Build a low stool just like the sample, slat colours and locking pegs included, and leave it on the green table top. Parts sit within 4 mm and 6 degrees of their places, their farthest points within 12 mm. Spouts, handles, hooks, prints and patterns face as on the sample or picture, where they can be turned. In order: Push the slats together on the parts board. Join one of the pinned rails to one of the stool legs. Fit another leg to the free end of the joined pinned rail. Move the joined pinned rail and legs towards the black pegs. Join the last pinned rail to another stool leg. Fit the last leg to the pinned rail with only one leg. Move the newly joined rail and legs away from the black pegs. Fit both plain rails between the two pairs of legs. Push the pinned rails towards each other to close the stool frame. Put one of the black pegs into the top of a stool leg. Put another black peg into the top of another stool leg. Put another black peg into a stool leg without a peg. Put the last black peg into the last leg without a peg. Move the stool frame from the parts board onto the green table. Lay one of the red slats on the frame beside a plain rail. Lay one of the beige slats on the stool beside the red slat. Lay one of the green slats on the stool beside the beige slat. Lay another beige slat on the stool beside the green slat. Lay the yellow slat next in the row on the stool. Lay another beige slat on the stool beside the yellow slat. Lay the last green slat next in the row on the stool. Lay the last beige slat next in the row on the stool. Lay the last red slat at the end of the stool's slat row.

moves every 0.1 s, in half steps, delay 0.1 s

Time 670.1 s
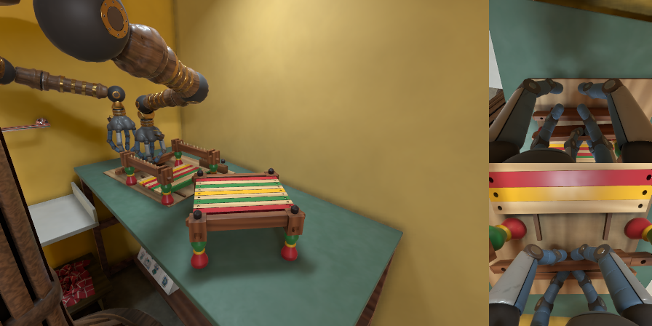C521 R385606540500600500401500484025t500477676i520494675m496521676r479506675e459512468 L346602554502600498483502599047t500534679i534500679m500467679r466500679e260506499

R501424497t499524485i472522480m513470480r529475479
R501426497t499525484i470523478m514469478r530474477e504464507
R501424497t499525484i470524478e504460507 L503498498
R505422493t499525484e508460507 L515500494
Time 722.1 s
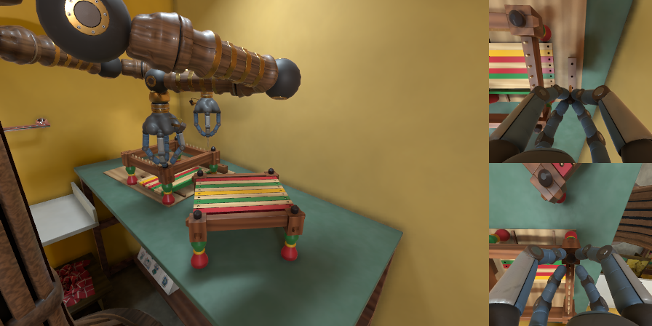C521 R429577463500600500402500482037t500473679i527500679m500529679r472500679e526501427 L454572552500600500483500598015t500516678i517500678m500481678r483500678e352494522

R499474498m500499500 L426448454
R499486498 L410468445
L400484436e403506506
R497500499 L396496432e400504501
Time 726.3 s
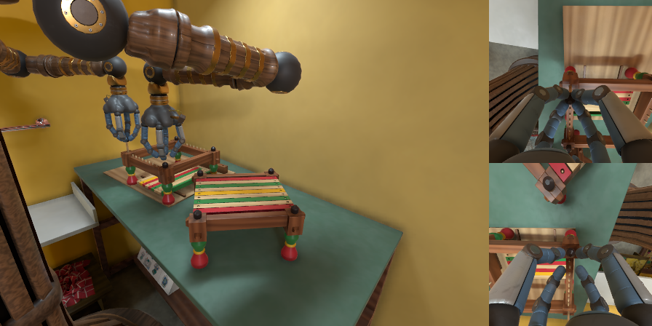C521 R429573462500600500402500482036t500472679i528500679m500528679r472500679e527499427 L375570502500600500483500598015t500516678i517500678m500481678r483500678e272500508

L501498497
hold
hold
hold
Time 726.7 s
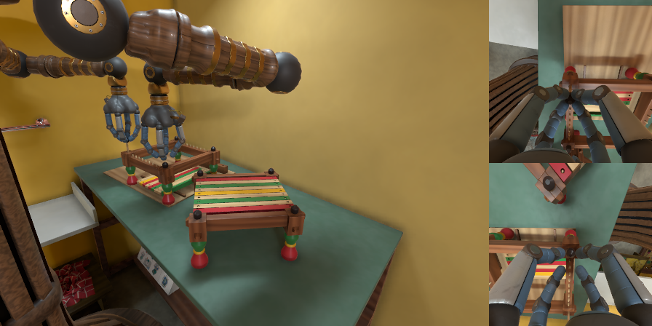C521 R429573463500600500402500482036t500472679i528500679m500528679r472500679e527499427 L375571502500600499483501598015t500516678i517500678m500481678r483500678e272500508

hold
hold
L501510497
L501522497t500480488i468498478m501532478r533500477
L499532498t500479487i467499476m501533477r534500475
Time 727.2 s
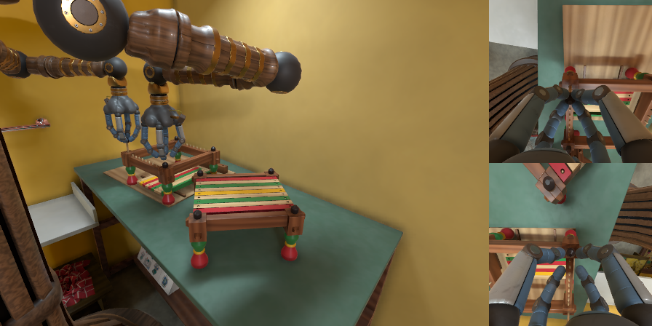C521 R429573462500600500402500482036t500472679i528500679m500528679r472500679e527499427 L375572502500600500483500598015t500516678i517500678m500481678r483500678e272501508

L499538498
L499538498i466498476
L499536498
L501532497
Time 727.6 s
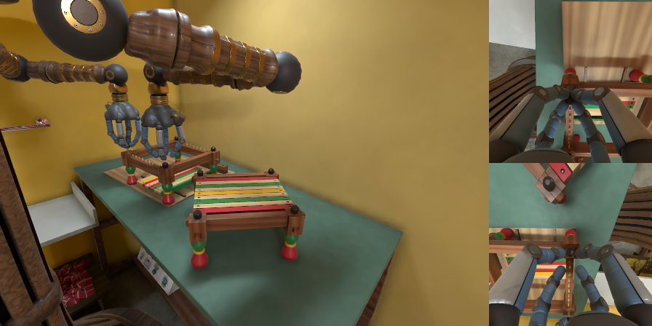C521 R429573463500600500402500482036t500472679i528500679m500528679r472500679e527499427 L375579502500600500483500598015t500516678i517500678m500481678r483500678e271505507

L501530497
L499528498
L499526498
L499518498t500478485i466500476r534500476
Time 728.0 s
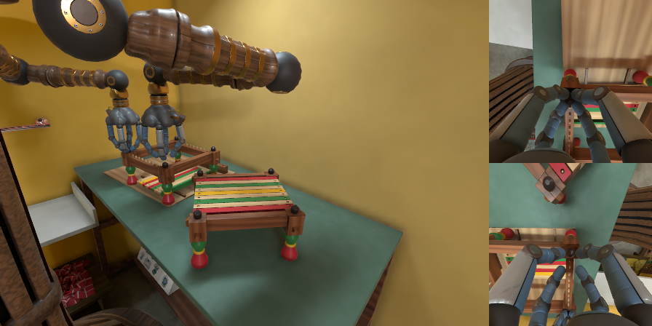C521 R429573462500600500402500482036t500472679i528500679m500528679r472500679e527499427 L375583502500600500483500598015t500516677i517500678m500481678r483500678e271507507

hold
hold
R502500512500492500500t500497500i503500500m500503500r497500500 L499510498t500483490i474500483m500525484r526500483
R505500529500482500500t500491500i509500500m500508500r492500500 L499502498t500494497i490500495m500509495r510500495
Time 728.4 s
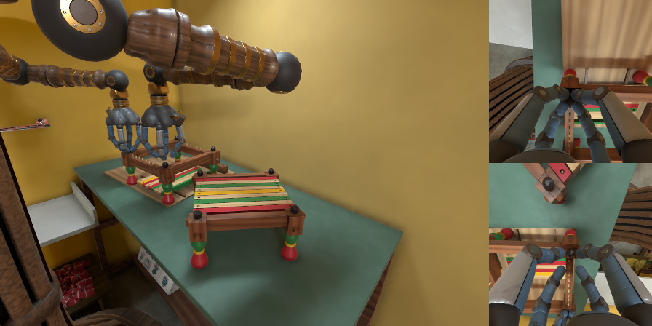C521 R430573463500600500402500480037t500472679i528500679m500528679r472500679e527499427 L375583502500600500483500598015t500515677i517500678m500481678r483500678e272507507

R509500557500466500500t500490500i511500500m500510500r490500500 L499500498t500501500i501500500m501500500r499500500
R514500582500450500500i508500500 L500500496t500501500m500499500
R515502597500440500500 L500488496t500502500i501500500m500499500r499500500
R517502605502436499500t500499500e477476533 L500472496t500502499i501500499m500499499r499500499
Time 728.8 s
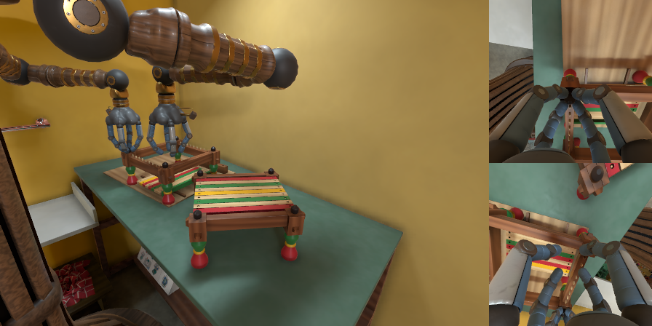C521 R432574481500600499415499447056t500462679i538500679m500538679r462500679e523496432 L375581502500600500483500598020t500518678i519500679m500479678r480500679e272506507

R519502608503434501500e472476536 L503456494500494500500t500506499i506500499m500495499r495500499
R519502608503432501500e471486534 L510448490500484500500t500512500i512500500m500489500r488500500
R521502607503432501500e466492537 L524464482500462500500t500516501i517500501m500484501r484500501
R519502608503434501500e461492540 L540488469500438500500t500514501i514500501m500487501r486500501
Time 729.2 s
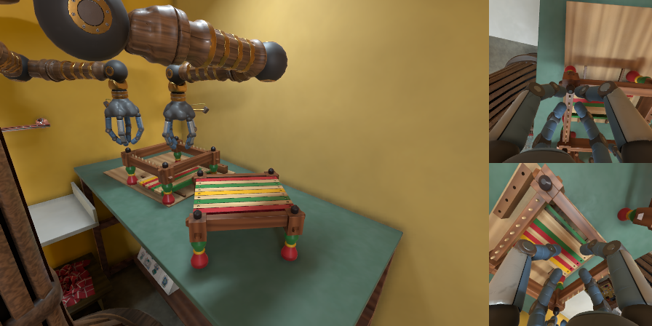C521 R436574506500600498454499411057t500461679i538500679m500538679r462500679e516491440 L378572500500600500468500595041t500530678i530500678m500469678r470500678e274504509

R519504608504434500500e455494543 L549502464500426500500i509500501
R520504606504434500500e453496542 L549504464500424500500t500504501
R518512593504442500500 L548502462500422500500r498500500
R513528573504456500500 L548500462500420500500
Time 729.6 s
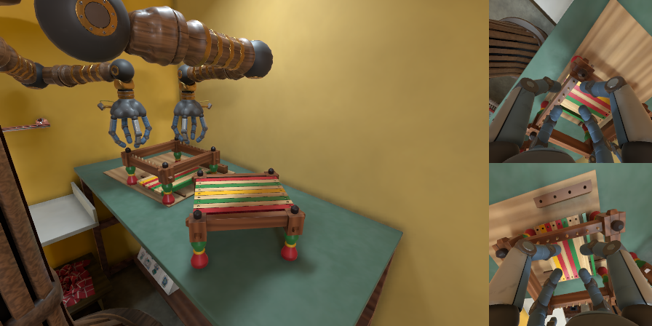C521 R441576529500600499501499400057t500461679i539500679m500538679r462500679e506491450 L388573493500600500420500561058t500539679i538500679m500462678r462500679e287513513

R509540545503470498500 L549502461500420500500e566538511
R506542519503486498500 L549502461500420500500
R501542502 L546510463500426500500e558530506
R501538497503500501500 L538528470500440500500e544506510
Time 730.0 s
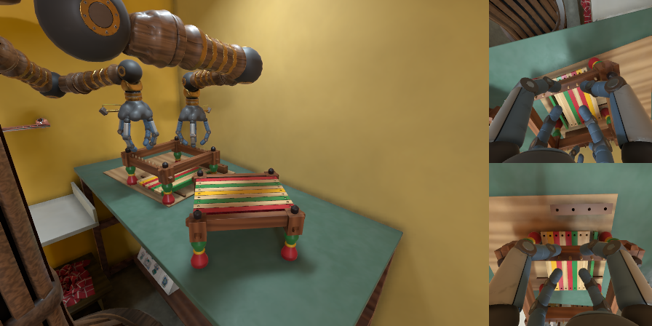C521 R442585536500600499515499401057t500461679i539500679m500538679r462500679e501496452 L399574485500600500400500504058t500539679i538500679m500462678r461500679e301520515

R500532496 L525544479500458500500e525506504
R500528496 L510550490e505520493
R499520498 L502548495499496498500e493524488
R499508498 L499540498
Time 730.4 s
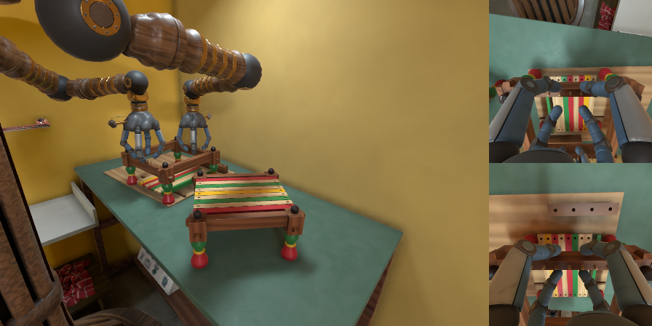C521 R442592536500600500515500401057t500461679i539500679m500538679r462500679e501499452 L402585482500600500401500485058t500539679i538500679m500462678r461500679e304523514

L499534498
L501528497
L501520497
L501510497
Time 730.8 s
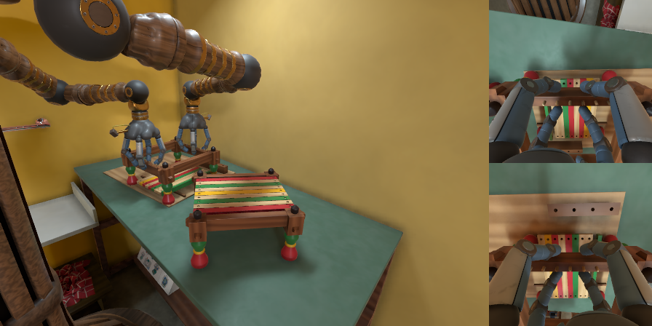C521 R442592536500600500515500401057t500461679i539500679m500538679r462500679e501500452 L402592482500600500401500485058t500539679i538500679m500462678r461500679e303527513

hold
hold
Rt500502500i498500500m500498500r501500500 Lt500498500i498500500m500501500r502500500
R498498497t500505500i495500500m500495500r504500500 L499498498t500495500i495500500m500504500r505500500
Rt500505500 Lt500495500i495500500
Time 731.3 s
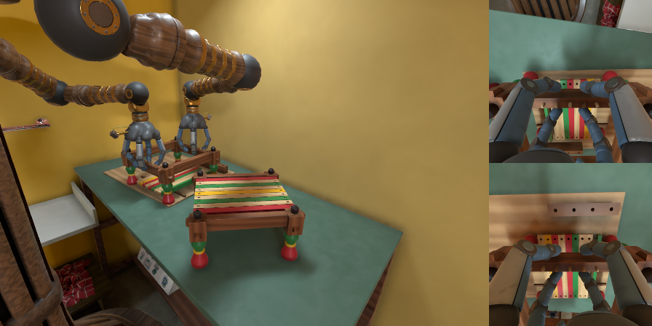C521 R442592536500600500515500401053t500464679i537500679m500537679r463500679e501500452 L402592483500600500401500485055t500537679i536500679m500463678r463500679e303527512

Rt500505500i495500500m500495500r504500500 Lt500495500i495500500m500504500r505500500
Rt500505500i495500500m500495500r505500500 Lt500495500i495500500m500504500r505500500
Rt500505500i495500500m500495500 Lt500495500i495500500m500504500r505500500
Rt500505500i495500500m500495500r505500500 Lt500495500i495500500m500504500r505500500
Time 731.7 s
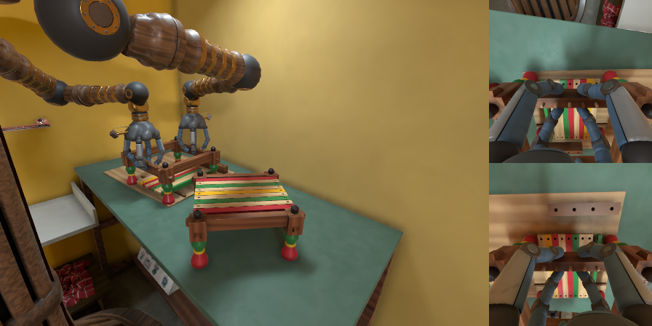C521 R441592536500600500515500401041t500470679i531500679m500531679r468500679e501500452 L402592483500600500401500485043t500530679i530500679m500468679r469500679e303527512

Rt500505500i495500500m500495500r505500500 Lt500495500i495500500m500504500r505500500
Rt500502500i495500500m500500499r505500500 Lt500499500i498500500m500504501r505500500
Ri498500499m501497499r501499499 L501498497i500500499m500505500r500500499
R501496497t500512494i484500491m501482491r516499492 L501494497t500492496i490500495m500508496r509501495
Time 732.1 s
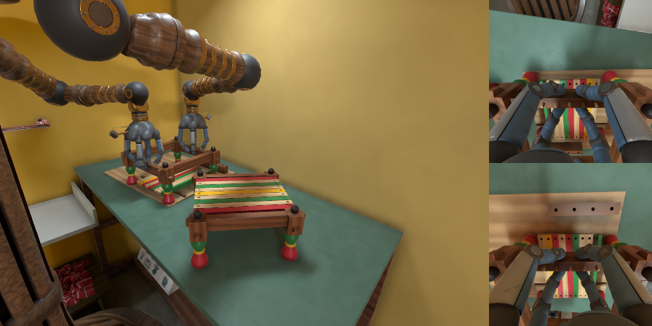C521 R441592536500600500515500401037t500473679i527500680m499530679r471501679e501500452 L402592483500600500401500485038t500529680i528500680m499471680r472499680e303527512

R501492497t500522487i470501481m501467481r531499481 L501492497t500481491i475500487m501521488r524501487
R501484497t500529481i462502473m501459472r540499473 L501486497t500475486i467499481m501530481r533501481
R501478497i466505477m504463475r536496476 L501480497t500475485i468497480m503531480r535503478
R500470496i471508480m508467477r532491478 L501472497t500474484i470494480m506533478r536506476
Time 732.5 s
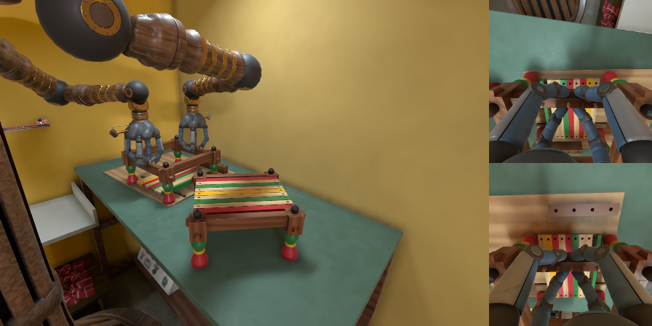C521 R442590536500600500514500401025t500477677i518494674m493521676r479507675e501499452 L402590483500600499401500485028t500524678i519505675m495477676r477495677e303526513

R497464495i472509481m510467478r531489479 L501464497t500473483i470492479m508533477r536509475
R498456497i472510481r531488479e498476505 L501458497r536510475
R500454496i472511481m511467478r531487479 L501450497i470491479
R501456497r531486479 L502452499m509533478r536511475e508472514
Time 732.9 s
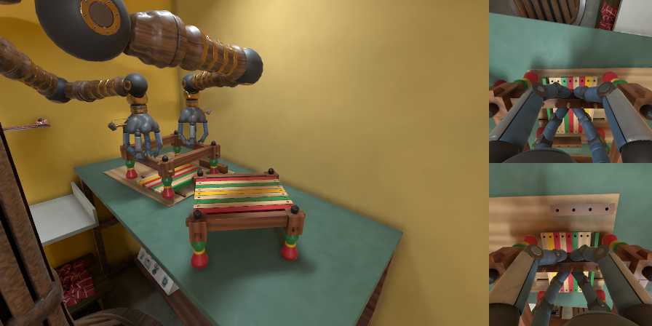C521 R442582536500600500514500401025t500477677i519495674m494521676r479506675e502494452 L402582482500600500401500485027t500523678i519505675m495477676r477495677e304523514

R501462497t499527483i472512481m512467478r531485479 L502462499i470490480r536512475e508458518
R500474496t499527483i472513481r531484479 L501474497e505454518
R500480496t499527483i472514481m513467478r531483479 L501480497t499473482i471489479m510533477r536514474e503460514
R498484497 Lt499473482i471488479e502476508
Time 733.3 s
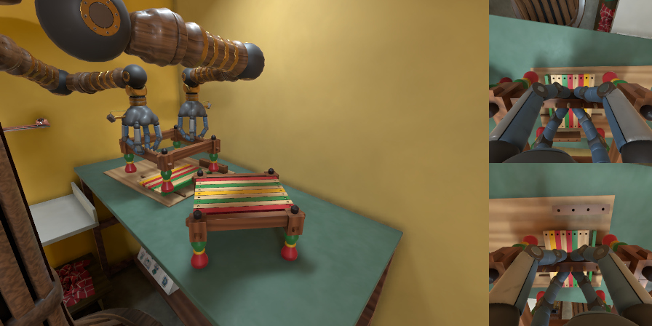C521 R442577536500600500514500401025t500477677i519495675m494521676r479506675e503491452 L402577482500600499401500485027t500523678i519505675m495477676r477495677e305514518

Rt499527482i471515480m514467477r531481478 Lt499473482i471487479m511533477r536515474
hold
Rt499527482i471517480m515467477r530479478 Lt499473482i471486479m512533477r536517474
R503494496t499527483r530478478 Lt499473483
R504490495500502500500t499527483i471518480m516467477 L502490499502502499500t499473483i471485480r536518474
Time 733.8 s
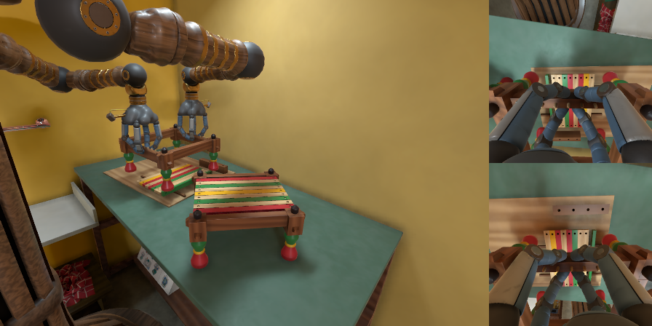C521 R442576536500600500515500401025t500476677i519495675m494521676r478506675e503491452 L402576482500600499401500485027t500523678i519504675m495477676r477495677e305514518

R510484492500504500500t499527483r530477478 L503484501502506499500t499473482i471484480m513533477r536519474
R519472489500508500500t499527483i471519480m517468477r530476478 L502472503500510500500t499473482
R526462485498514501500t498527482i471520479r530475477 L504462507500514500500t498473483i471483480r536520474
R536450482498518501500t498527482i471521479m518468477e524478482 L506450510500520500500t498473482i471482479m514533477r536521473
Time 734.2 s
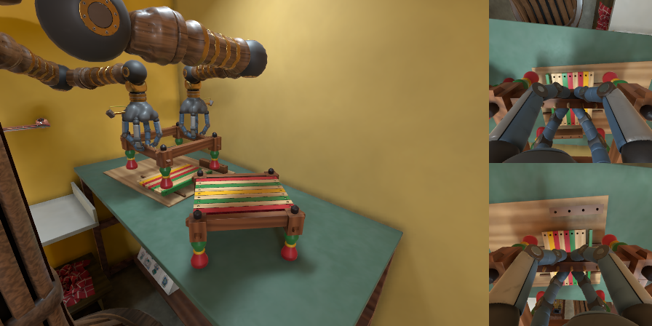C521 R445572535500600500507500400026t500476677i519495675m494521676r479506675e506489450 L402572484500600499400500492027t500523678i519504676m495477676r477495677e305510519

R545442477500522500500t498528482e532472475 L506440515500524500500t498473482r536522473
R550432474500526500500t498528482i471522479m519468477e532466475 L508432518502526499500t498473482i471481479
R552428471498528501500t498528482e535464472 L511428519502528499500t498473482m515533477r536523473
R553430468498528501500t498528481i471523478m519467476e533466468 L513430523500530500500t498473482i471480479e505474509
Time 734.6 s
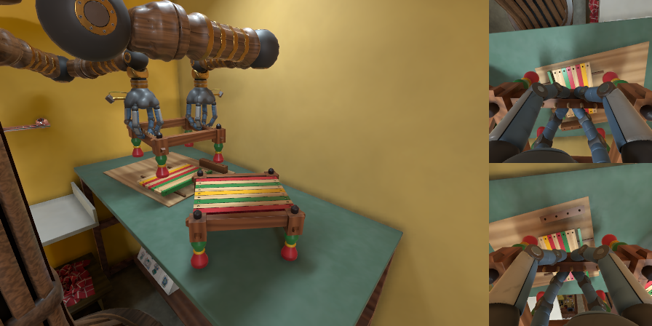C521 R456558530500600500488500401026t500476677i519495675m495521676r479506675e515481443 L404558488500600500401500511027t500523677i519504676m495477676r477495677e306501522

R555434467498530501500t498528482m520467476r530475478e533470465 L516434525500532500500t498473482r536524473e511430512
R558440465498532501500t498528482i471524479e534472463 L523440529500532500500t498473482i471479479m516533477e515400515
R565448461498534501500t498528482m521467476e536478457 L530446534500534500500t498473482i471479479e521432509
R569460459498534501500t498528481i471524478e536484454 L538460536502536499500t498473482i471478479m516533476e529472507
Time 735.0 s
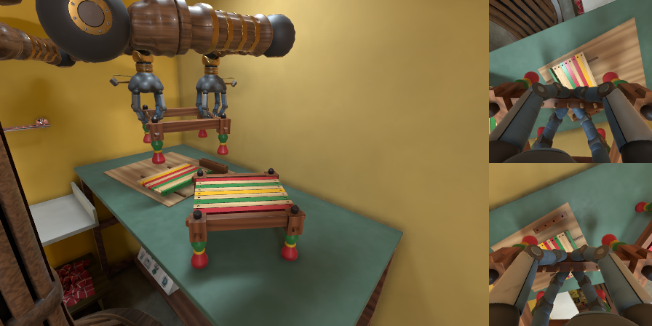C521 R470546522500600500463500407026t500476677i519495675m495522676r479506675e524474432 L409546495500600499407500536027t500523677i519504676m495477676r477495677e310486524

R571472456497536499500t498528481m522467475e537488452 L544472537502538499500t498473482m517533476e537486509
R570482454497536499500t498528481e535492448 L551480538500538500500t498473482i471477479e544492505
R568486453500536500500t498528481e534494447 L555486538500538500500t497473482e549494505
R566488454500536500500t497528481m523467475r529475478e531496448 L558490539501538497500t497473482m518534476e552496503
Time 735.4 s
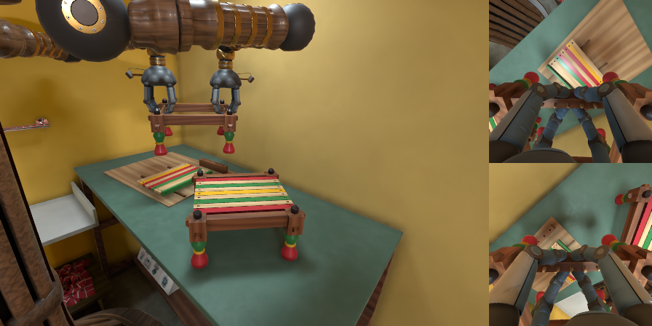C521 R486542513500600499438500421026t500476677i519495675m495522676r479506675e533471419 L420542504499600498421500562027t500523677i519504676m495477676r477495677e319483525

R562488454498536501500t497528481e527498450 L560488538501536497500t497473482e554496502
R554488456498534501500t497528481m524467475e523498455 L559488536502534499500t497472482e558496502
R547488460498532501500t497528481e518498462 L555488533502532499500t497473481m519534475e556496498
R537490468498526501500t497528481e515498466 L547490527501528497500t497472481e547496501
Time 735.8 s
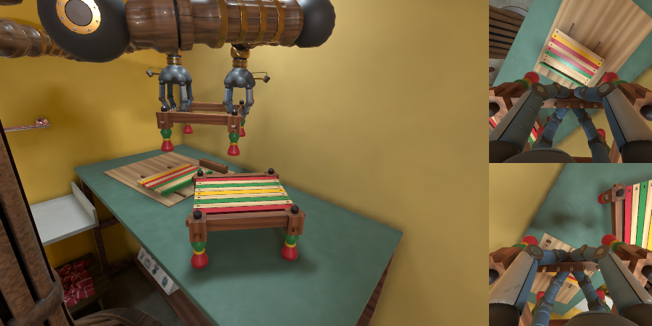C521 R499541503499600499419499441026t500476677i519495675m495522676r479506675e539470407 L433540513498600498440500580027t500523677i519504676m496477676r477495677e331482526

R525490475500518500500t497528481e509500479 L537492521501522497500t497472482e537496497
R514492483500512500500t497528481e504502491 L523492512502514499500t497473482m520534475e527498499
R506492490500508500500t497529480e500500500 L512492505502508499500t497473482i470477478e517500502
Rt497529480 L504494503t497472482e509500500
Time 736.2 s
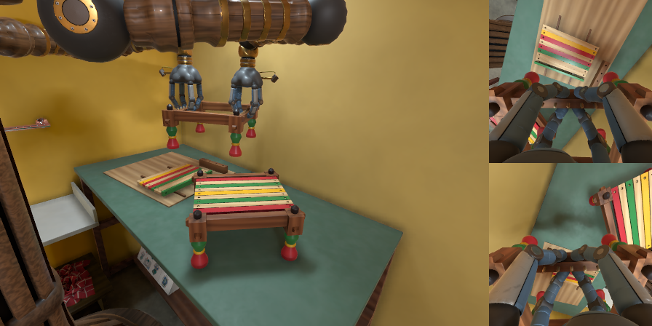C521 R504540499499600499413499451026t500477677i519495675m495522676r479506675e541469402 L440540517499600499450500587027t500523677i519504676m496476676r477495677e337481525

Rt497529480 Lt497472482m521534475e504500500
R496494500t497529480 Lt497472482
Rt497529480 Lt497472482
Rt497529480 Lt497472481
Rt497529480 Lt496472481m522534474
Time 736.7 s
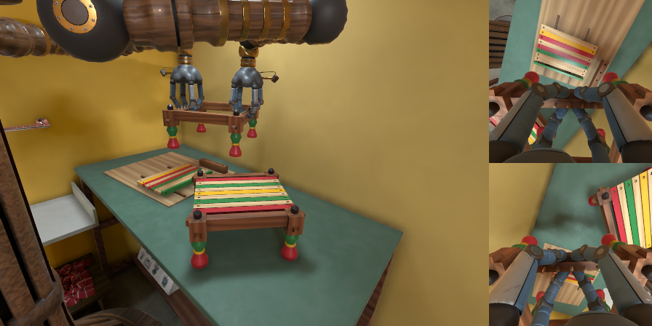C521 R505540499499600499413499451026t500477677i519495675m495522676r479506675e541469402 L440540517499600499450500587027t500523677i519504676m496476676r477495677e337481525

Rt497529480 Lt496472481
Rt497529480 Lt496472481 B500499499
Rt497529480 Lt496472481 B500497497
Rt497529480 Lt496472481m523534474 B500496495
Rt497529480 Lt496472481 B500495493
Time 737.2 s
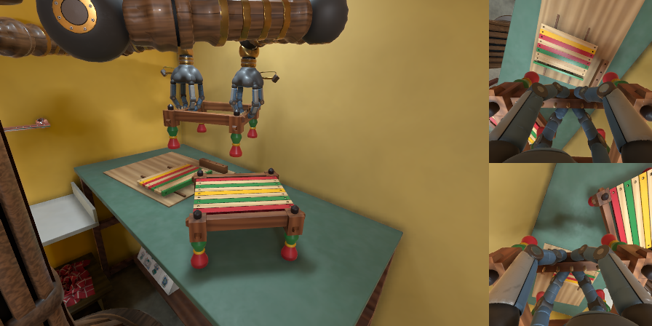C521 R506540498499600499412499452026t500477677i519495675m495522676r479506675e542469400 L442540516499600499451500587027t500523677i519504676m496476676r477495677e340481525

Rt497529480 Lt496472481 B500494491
Rt497529480 Lt496472481 B500493490
Rt497529480r530475478 Lt496472481 B500492490
Rt497529480 Lt496472481 B500491489
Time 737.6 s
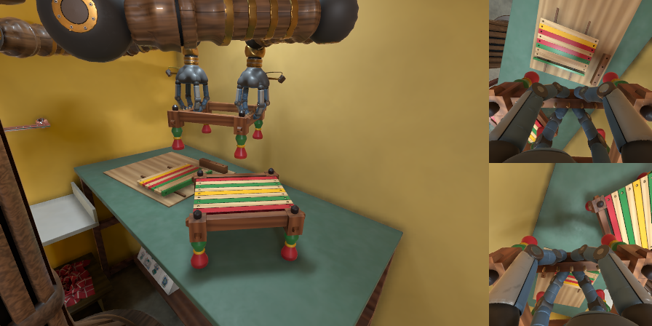C521 R512540493499600499411499454026t500477677i519495675m495522676r479506675e546469393 L449540513499600499453500588027t500523677i520504676m496476676r477495677e347481525

Rt497529480 Lt496472481 B500491487
Rt496529480 Lt496472481 B500491486
Rt496529480 Lt496472481 B500490486
Rt496529480 Lt496472481 B500489486
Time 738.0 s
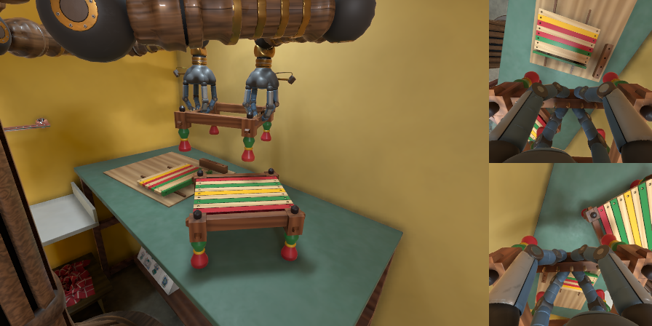C521 R521540486499600499409499458026t500477677i519495675m495522676r479506675e551469384 L458540508499600499457500590027t500523677i520504676m496476676r477495677e357481524

Rt496529480 Lt496472481 B500490487
Rt496529480 Lt496472481 B500490487
Rt496530480 Lt496472481 B499490487
Rt496530480i471524479 Lt496472481 B499491488
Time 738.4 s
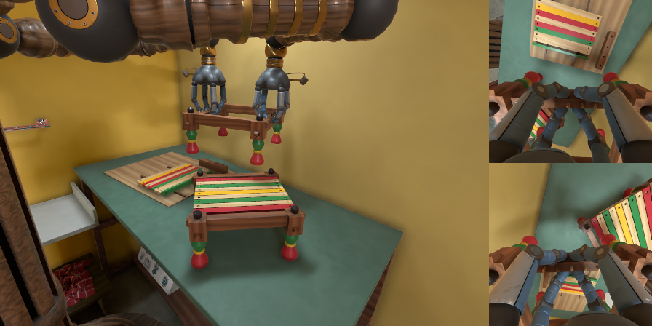C521 R530540477499600499408499462026t500477677i519495675m495522676r479506675e555469375 L468540502498600499460500592027t500523677i520504676m496476676r477495677e368481522

Rt496530479 Lt495472481 B500492489
Rt496530479 Lt495472481 B500493490
Rt496530479 Lt495472481 B500494491
Rt496530479 L496494500499502498500t495472481 B500495492
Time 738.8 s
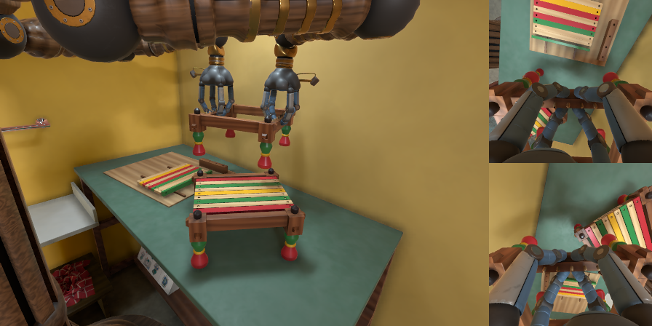C521 R536540470499600499406499465026t500477677i519495675m495522676r479506675e558469368 L475540497498600499463500593027t500523677i520504676m496476676r477495677e376481521

Rt496530479 Lt495472481 B500496494
Rt496530479 L496494497t495472481 B500497496
Rt496530479 Lt495472481
Rt496530479 Lt495472481
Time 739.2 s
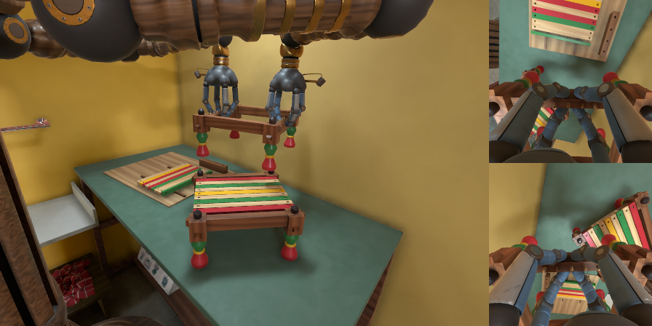C521 R539540467499600499406499467026t500477677i519495675m495522676r479506675e559469365 L479540495499600499465500594027t500523677i520504676m496476676r477495677e379481520

Rt496530479 Lt495472481
Rt496530479 Lt495472481 B500499499
Rt496530479 Lt495472481
Rt496530479 Lt495472481 B500498498
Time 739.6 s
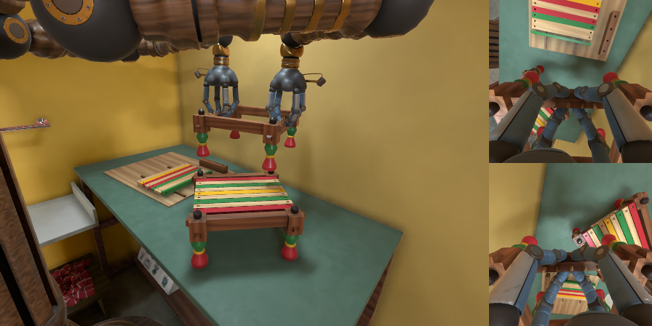C521 R539540467499600499406499467026t500477677i519495675m495522676r479506675e560469364 L479540495499600499465501594027t500523677i520504676m496476676r477495677e379481520

Rt496530479 Lt495472481 B500498497
Rt496530479 Lt495472481 B500498497
Rt496530479 Lt495472481 B500498497
Rt496530479 Lt495472481 B500497496
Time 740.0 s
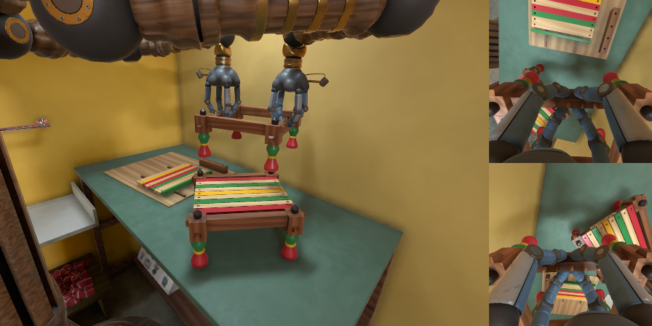C521 R541540465499600499405499467026t500477677i519495675m495522676r479506675e560469362 L481540494499600499466500594027t500523677i520504676m496476676r477495677e381481520

Rt496530479 Lt495472481 B500497496
Rt496530479 Lt495472481 B500497496
Rt496530479 Lt495472481 B500496495
Rt496530479 Lt495472481 B500496495
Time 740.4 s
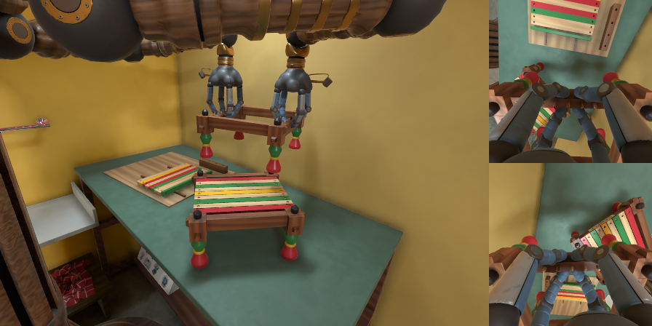C521 R544540462499600499405499469026t500477677i519495675m495522676r479506675e562469359 L484540492499600499467500595027t500523677i520504676m496476676r477495677e385481519

Rt496530479 Lt495472481 B500496495
Rt496530479 Lt495472481 B500496494
Rt496530479 Lt495472481 B500495493
Rt496530479 Lt495472481 B500495493
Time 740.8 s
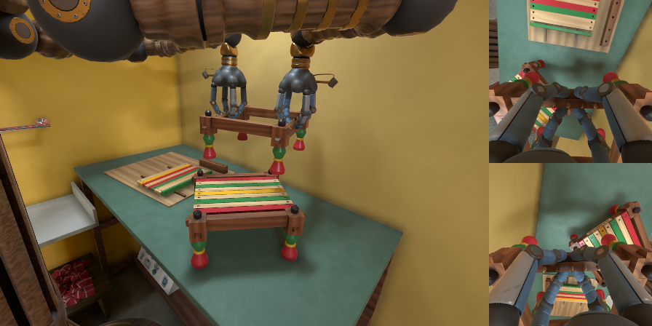C521 R547540458499600499405499470026t500477677i519495675m495522676r479506675e563469355 L488540489499600499469500595027t500523677i520504676m496476676r477495677e389481518

Rt496530479 Lt495472481 B500495494
Rt496530479 Lt495472481 B500495494
Rt496530479 Lt495472481 B500495493
Rt496530479 Lt495472481 B500495493
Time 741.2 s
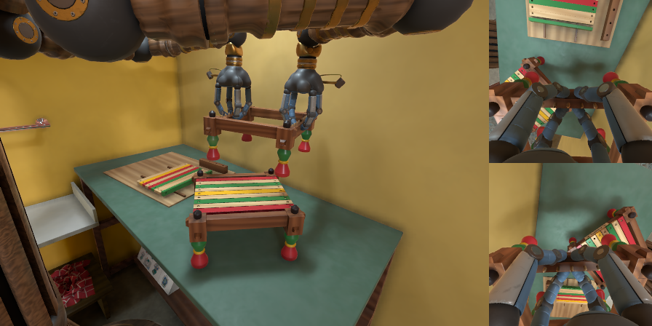C521 R551540454499600499404499472026t500477677i519495675m495522676r479506675e565469350 L492540485499600499471500596027t500523677i520504676m496476676r477495677e394481517

Rt496530479 Lt495472481 B500495493
Rt496530479 Lt495472481 B500495493
Rt496530479 Lt495472481 B500495492
Rt496530479 Lt495472481 B500495492
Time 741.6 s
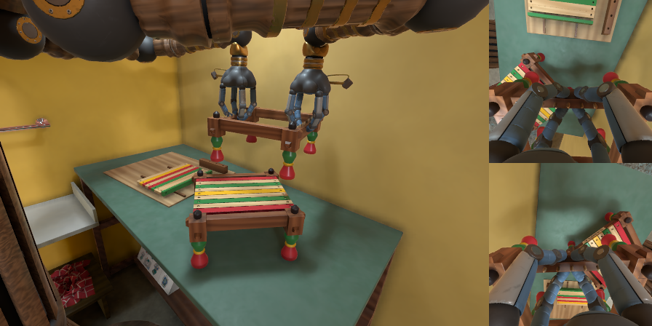C521 R555540449499600499403499474026t500477677i519495675m495522676r479506675e566469344 L497540482499600499473500596027t500523677i520504676m496476676r477495677e400481515

Rt496530479 Lt495472481 B500494493
Rt496530479 Lt495472481 B500494493
Rt496530479 Lt495472481 B500495493
Rt496530479 Lt495472481 B500496493
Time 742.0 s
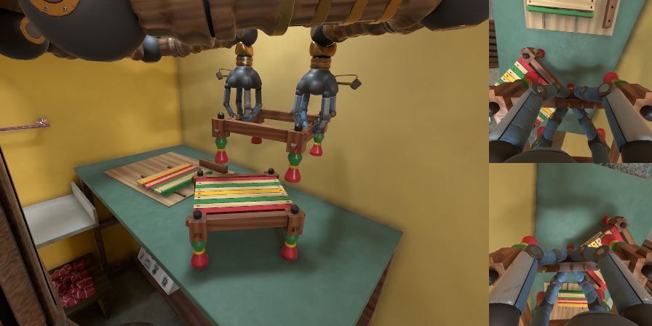C521 R559540443499600499403499477026t500477677i519495675m495522676r479506675e568469339 L502540478499600499475500597027t500523677i520504676m496476676r477495677e405481513

Rt496530479 Lt495472481 B500495494
Rt496530479 Lt495472481 B500495494
Rt496530479 Lt495472481 B500495494
Rt496530479 Lt495472481 B500496494
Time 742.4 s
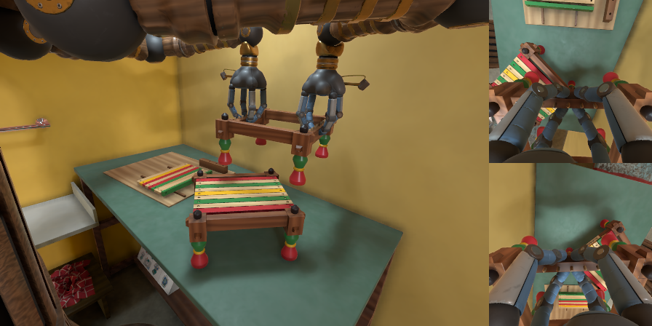C521 R562540439499600499402499479026t500477677i519495675m495522676r479506675e569469334 L506540475499600499477500597027t500523677i520504676m496476676r477495677e410481512

Rt496530479 Lt495472481 B500496494
Rt496530479 Lt495472481 B500496494
Rt496530479 Lt495472481 B500496495
Rt496530479 Lt495472481 B500497496
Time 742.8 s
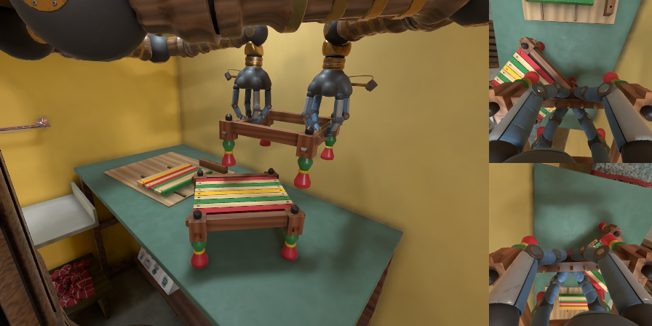C521 R565540435499600499402499480026t500477677i519495675m495522676r479506675e570469330 L509540471499600499479500598027t500523677i520504676m496476676r477495677e414481510

Rt496530479i471524478 Lt495472481 B500497496
Rt496530479 Lt495472481 B500497496
Rt496530479 Lt495472481 B500497496
Rt496530479 Lt495472481 B500498497
